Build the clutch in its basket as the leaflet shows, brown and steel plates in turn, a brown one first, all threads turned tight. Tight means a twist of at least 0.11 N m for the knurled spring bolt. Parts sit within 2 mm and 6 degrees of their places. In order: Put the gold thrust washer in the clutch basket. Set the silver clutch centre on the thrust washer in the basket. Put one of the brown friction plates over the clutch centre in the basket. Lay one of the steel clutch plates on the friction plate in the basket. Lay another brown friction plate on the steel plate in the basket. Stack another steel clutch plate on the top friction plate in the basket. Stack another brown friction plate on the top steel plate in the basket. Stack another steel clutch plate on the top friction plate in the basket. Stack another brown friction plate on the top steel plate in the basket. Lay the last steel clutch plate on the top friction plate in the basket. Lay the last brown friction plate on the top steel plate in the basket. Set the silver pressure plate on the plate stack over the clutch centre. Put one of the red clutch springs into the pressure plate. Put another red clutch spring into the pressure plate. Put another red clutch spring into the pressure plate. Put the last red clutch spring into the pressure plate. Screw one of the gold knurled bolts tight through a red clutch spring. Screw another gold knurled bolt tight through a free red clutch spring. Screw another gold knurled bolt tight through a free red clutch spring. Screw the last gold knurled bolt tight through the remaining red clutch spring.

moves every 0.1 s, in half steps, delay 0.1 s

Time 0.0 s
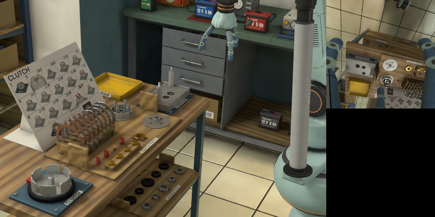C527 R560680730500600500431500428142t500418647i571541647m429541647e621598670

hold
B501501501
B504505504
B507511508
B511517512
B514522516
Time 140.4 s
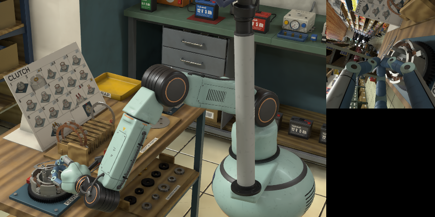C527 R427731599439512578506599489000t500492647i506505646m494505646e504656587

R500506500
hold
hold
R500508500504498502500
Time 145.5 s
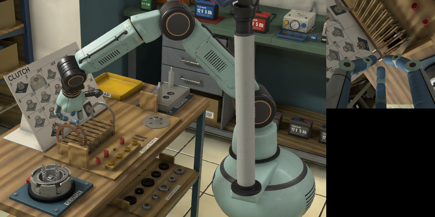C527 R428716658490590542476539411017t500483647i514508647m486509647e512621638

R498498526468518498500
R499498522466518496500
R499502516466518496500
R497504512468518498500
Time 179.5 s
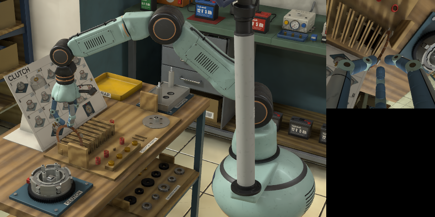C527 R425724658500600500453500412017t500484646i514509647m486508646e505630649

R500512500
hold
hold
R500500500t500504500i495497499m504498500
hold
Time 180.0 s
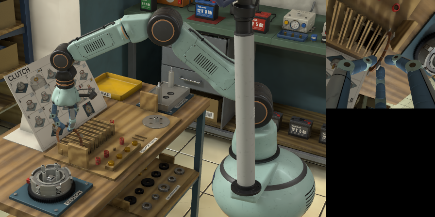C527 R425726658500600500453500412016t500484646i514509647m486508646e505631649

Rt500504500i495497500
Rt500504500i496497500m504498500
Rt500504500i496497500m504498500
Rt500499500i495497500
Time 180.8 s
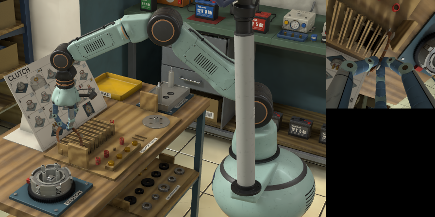C527 R425726658500600500453500412003t500489647i506504647m492505646e505631649

hold
Rt500509496
Ri492494494
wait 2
R500484500
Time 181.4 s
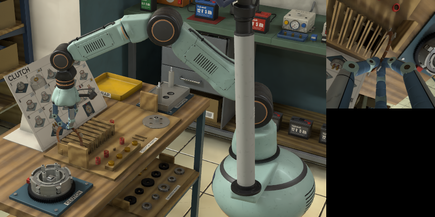C527 R425726658500600500453500412001t500490646i506505646m494505645e505631649

R500464500
R500444500
R500434498502498500500
R501438488512494501500
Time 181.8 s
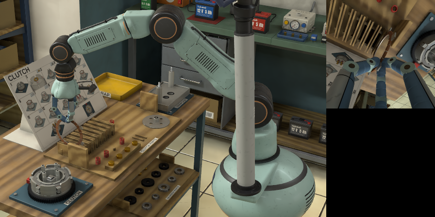C527 R425715658500600500454500411001t500490646i506505646m494505645e508627648

R502454474522488499500
R500466464530484500500
R501474458532484500500
R502480446534484502500
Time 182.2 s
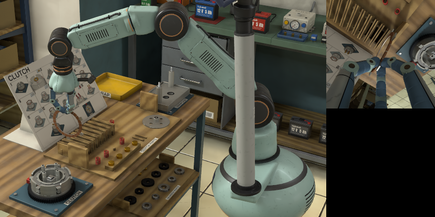C527 R425707652498598520463518409001t500490646i506505646m494505645e510624640

R502488438534484502500
R501494430534482500500
R501500424534482500500
R501506422532484500500
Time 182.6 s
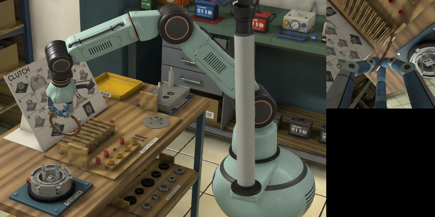C527 R425705638493590543475540412001t500490646i506505646m494505645e511623628

R501508420532484500500
R501514422534482502500t500509495i491493494
R501518424534482502500
R503522428534484500500
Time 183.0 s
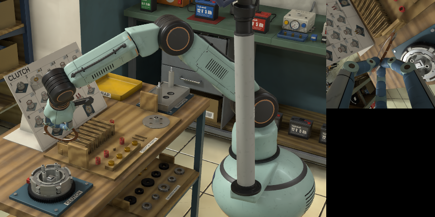C527 R425708621485577563486561422001t500490646i506505646m494505645e509628615

R503526432532484500500
R502530438532482502500
R502532444534482502500
R501534452534482502500
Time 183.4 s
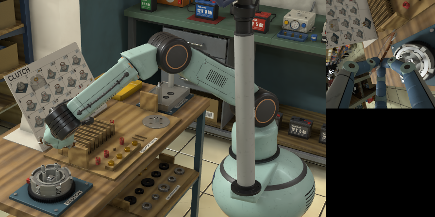C527 R425713608476559577494578438001t500490646i506505646m494505645e507637602

R503536456534482500500
R502536464532482500500
R502538472532482502500
R501540480534484502500
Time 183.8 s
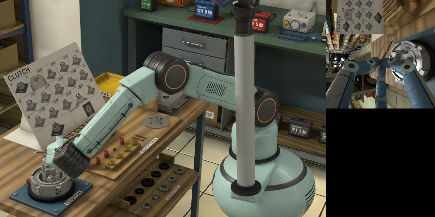C527 R425721600464539585501591459001t500490646i506505646m494505645e505648592

R501540482534484502500
R501540488532482502500
R503540492532482500500
R502534496528484500500
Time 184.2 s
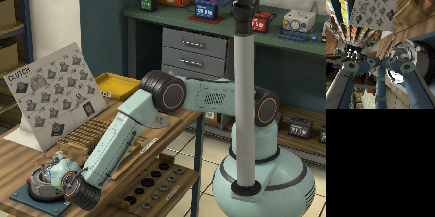C527 R425729598453517587504598483001t500490646i506505646m494505645e503659586

R502526498522488501500
R500514500514494503500
R500506500
R500502500
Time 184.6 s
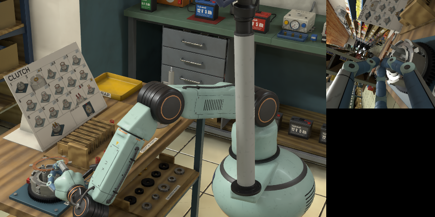C527 R425732597448507585503600494001t500490646i506505646m494505645e503664585

hold
Rt500508496i490493494
hold
R500500500500498500500
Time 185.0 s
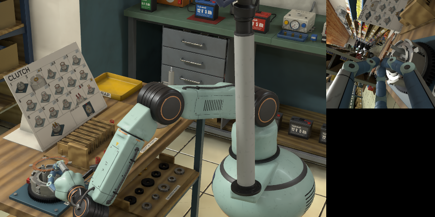C527 R425732597448507585503600494001t500490646i506504646m494505645e503664585

R500506500496496500500i491493494
R500514502494494500500
R500522502494494500500
R500526500496496500500
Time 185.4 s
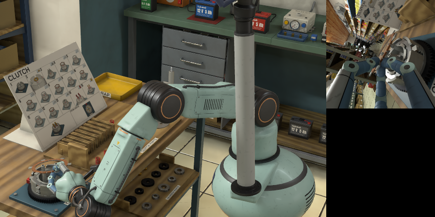C527 R425735598445510583504600491001t500490646i506504646m494505645e503663585

R500524500
R500520500t500506497i493495496m507495496
Rt500502499i498498499m502498499
R500504500t500499500i501501500m499501500
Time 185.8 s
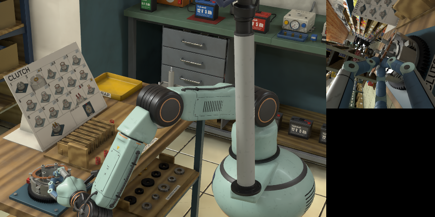C527 R425739597444510582504599490001t500489647i506504646m493505645e502666585

Rt500497500i503502500m497502500
Rt500497500i503502500m497502500
hold
Ri503503501
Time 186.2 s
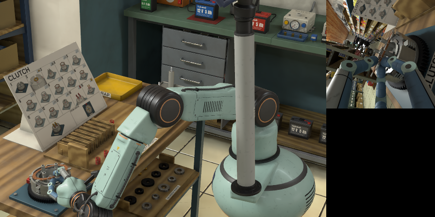C527 R425739597444510582504599490007t500486647i508504645m491507646e502666585

hold
Ri503503501
Ri503504501
hold
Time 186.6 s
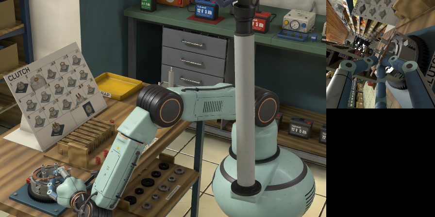C527 R426739597444510582504599490009t500486647i509505646m490507646e502666585

hold
hold
Ri502504501
hold
hold
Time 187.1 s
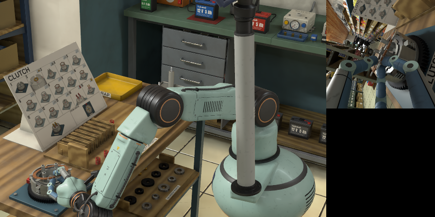C527 R425739597444510582504599490009t500486647i510506645m490507646e502666585

R507500488t500499499i506506501m497501500
R516498475t500498500i507507502
R523498463i506505502m497501501
R525496464498502500500t500493500i506502501m493503501
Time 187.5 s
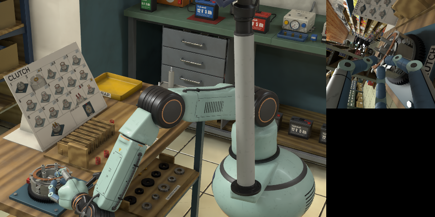C527 R428739593444510582504599490017t500484647i516512647m487508646e504666582

R525488486490506499500i504500500m493503501
R523476516482512501500
R525466542472520502500
R528460560464524504500m499501500
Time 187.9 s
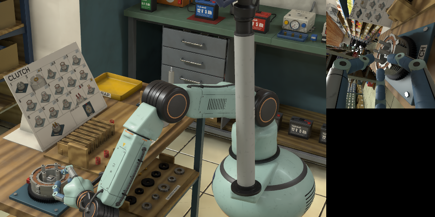C527 R434735595451521585502597477028t500478646i519512647m481511647e506657584

R533462576462526503500
R540470587464526502500
R546480595468524502500
R548490597470522502500
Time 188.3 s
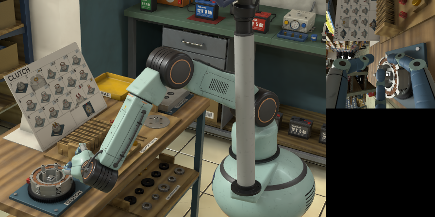C527 R443729613466542584493588453029t500478646i520512647m481511647e509637598

R545496599472520500500
R545498599474520500500
R547500601474520500500
R547502599474518500500
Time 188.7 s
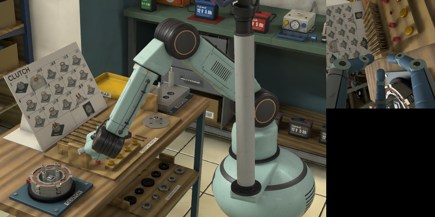C527 R454729634477558578484577438029t500478646i520512647m481511647e514623614

R549504602474518502500
R549506602476518502500
R547506599476518500500
R548508597476518500500
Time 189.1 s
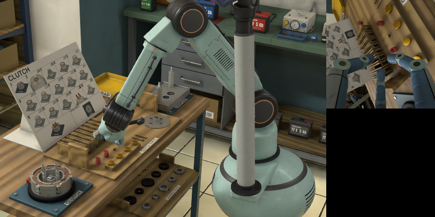C527 R464730656485572568474563427029t500478646i520512647m481511647e522614629

R547510599476518500500
R547510601474518500500
R547510599474518502500
R549512600474520502500
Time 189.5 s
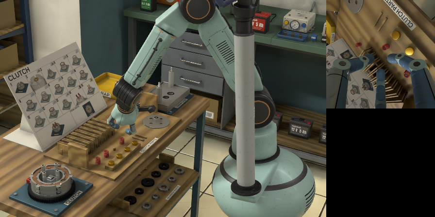C527 R475733677493584554463548420029t500478646i520512647m481511647e530609643

R549514602472522502500
R549516600470522502500
R549516598468522502500
R548518595466522502500
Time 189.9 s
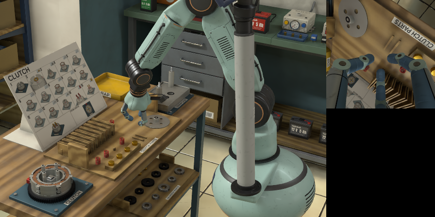C527 R486737698498594534449529419029t500478646i520512647m481511647e535608655

R546518595464524502500
R544518593464526502500
R542522591466522504500
R540524583472518502500
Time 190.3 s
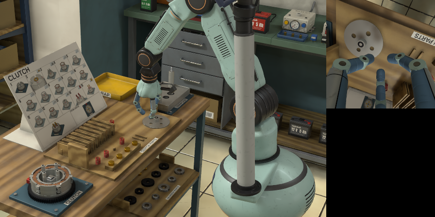C527 R496741718500600508434507425029t500478646i520512647m481511647e536613671

R532522562484512501500
R519520539492506501500
R507512517
hold
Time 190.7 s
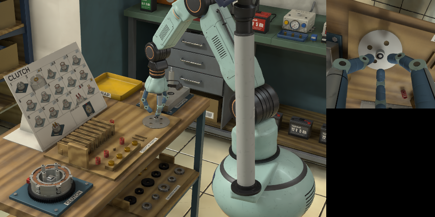C527 R500745727500600499429499429029t500478646i520512647m481511647e536618681

R500500500
hold
hold
R500508498
R500518498
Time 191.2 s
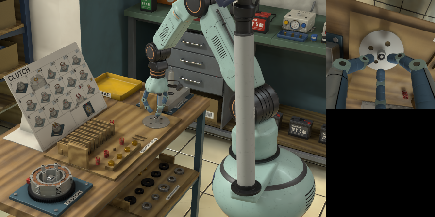C527 R500746727500600500429500429029t500478646i520512647m481511647e536618681

R500526498
R500528498
R500524498
R500518498
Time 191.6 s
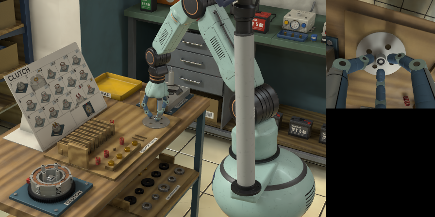C527 R500751727500600500429500429029t500478646i520512647m481511647e534621683

R500510500
hold
hold
Rt500504500i495497500m505497500
hold
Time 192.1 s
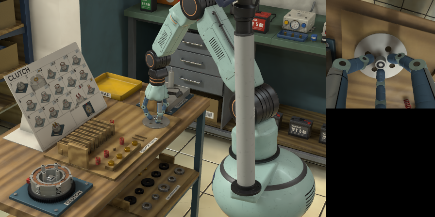C527 R500752727500600500429500429029t500478646i519512647m481511647e533621683

Rt500504501i495497500m505497500
Rt500504500i495497499m505497499
Rt500505500i499499499m501499499
Rt500503498i495497497m505497497
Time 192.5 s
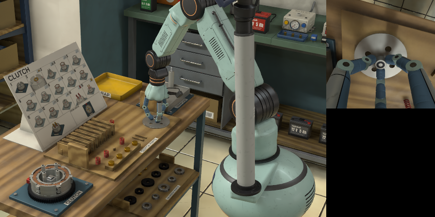C527 R501753727500600500429500429018t500483647i515509647m485509647e533621683

Rt500508496i489493494m511494494
Rt500512493i483490490m517490490
Ri483490490m517490490
Rt500512494
Rm516491491
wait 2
R498488498
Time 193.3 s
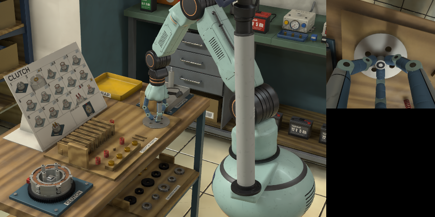C527 R500753727500600500429500429016t500484646i514508646m486508646e533621683

R495478492500498498500
R482472473500496500500
R465470450500496500500
R453470431500494500500
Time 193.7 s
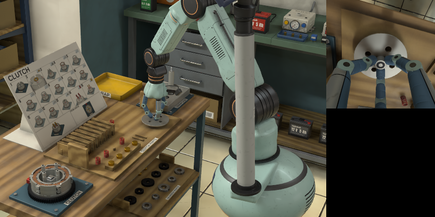C527 R498748723500600500431500428016t500484646i514508646m486508646e534618678

R445468422500494500500
R443470418500494500500
R442472414
R442472414498496500500
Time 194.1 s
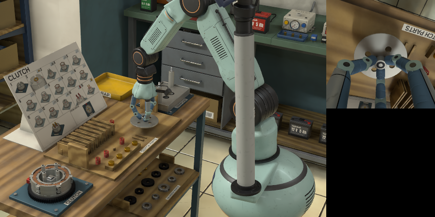C527 R486742706500600501434501425016t500484646i514508646m486508646e531614667

R442474416
R442474416498496502500
R442476416
R444476416500496500500
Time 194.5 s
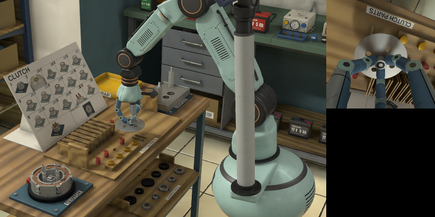C527 R473736687500600500436501423016t500484646i514508646m486508646e529612659

R440476416
R440476414498496500500
R442478416
R442480416498496502500
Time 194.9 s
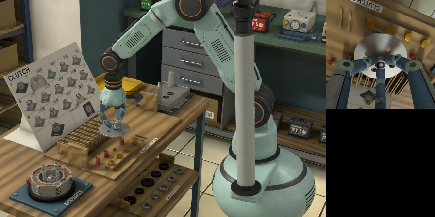C527 R460731669501600501438501422016t500484646i514508646m486508646e525613651

R442480416
R442480414498496500500
R442480414498496500500
R440482414500496502500
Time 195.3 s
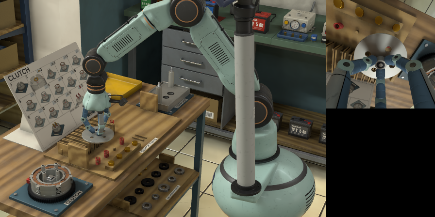C527 R448727650501600500440501420016t500484646i514508646m486508646e519616644

R440482414500496502500
R442484414498494500500
R442486414498494500500
R442490416500494502500
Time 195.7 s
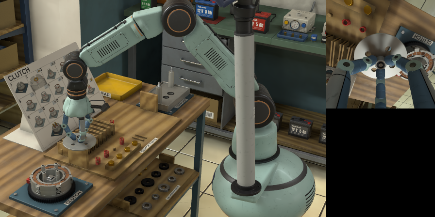C527 R435723631501600500443501418016t500484646i514508646m486508646e511623636

R440492414500494502500
R445500420498492502500
R454512433498490500500
R469522456500490500500
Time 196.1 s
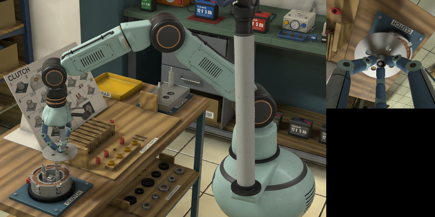C527 R422723613500600500448500415016t500483646i514509646m487508646e502633627

R482530475500490502500
R493530489t500513494i485488491m515492492
R498524498
R500514500
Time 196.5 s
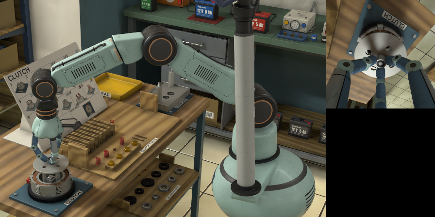C527 R419729608500600500452500412016t500483646i514509646m488508646e499638625

hold
hold
hold
R496500502498494498500
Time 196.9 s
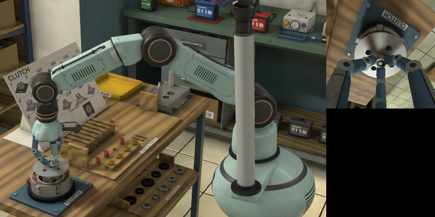C527 R419730608500600500452500412016t500483646i514509646m488508646e499638625

R494500502498488498500
R494508502
R498512500
R500510500
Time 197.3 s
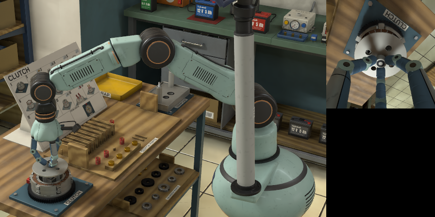C527 R418731609501600499457500410016t500483646i514509646m488508646e498640625

Ri484487490m514492492
hold
hold
R500506500
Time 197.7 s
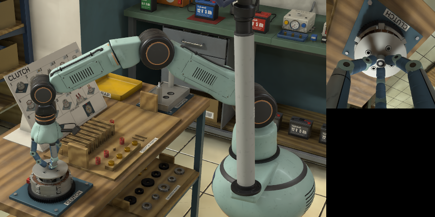C527 R418732609501600499457500410016t500483646i514509646m488508646e498640625

R500514500t500510495i488490493m510494494
Rt500503498i496497498m504498498
Rt500499500i501501500m499501500
Rt500498500i502501500m498501500
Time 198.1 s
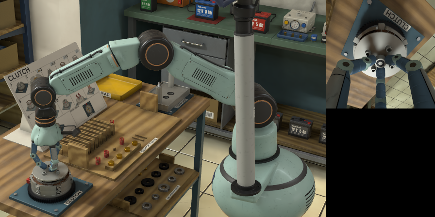C527 R418734609501600499457500410018t500482646i515509647m487508646e497641625

hold
R500500500m498501500
Ri501500500m497501500
hold
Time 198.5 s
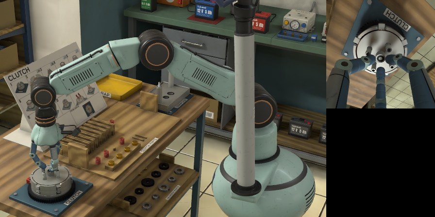C527 R418734609501600499457500410022t500480646i516510647m485509646e497641625

hold
hold
R500486500
R504472502
R515464515500504500500
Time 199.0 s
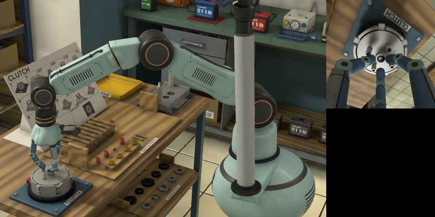C527 R418732609501600499457500410023t500480646i517510647m483509646e498640626

R528466534500510500500
R544472555500514500500
R557480570500516498500
R563490576500514498500
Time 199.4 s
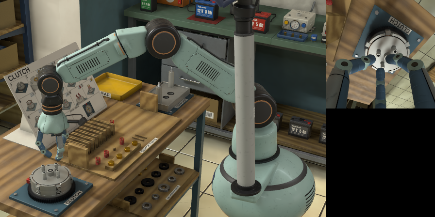C527 R425726617500600499450500413023t500480646i517510647m483509646e506628632

R567498581500514500500
R567506581502514500500
R565516577502514498500
R559532572500516498500
